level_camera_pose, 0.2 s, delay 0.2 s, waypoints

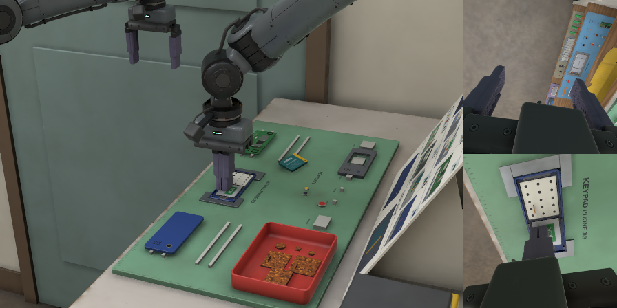R -24 633 1202, 0 100 0, 92 0 -38, 0. L -182 535 1612, 0 100 0, 93 0 -37, 94. Base. Camera 661, -1 43 90, 100 2 0
R494658551500600500592500462000 L454634653500600500593500463094 B500500500

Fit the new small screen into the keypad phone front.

R494658551500600500593500463006
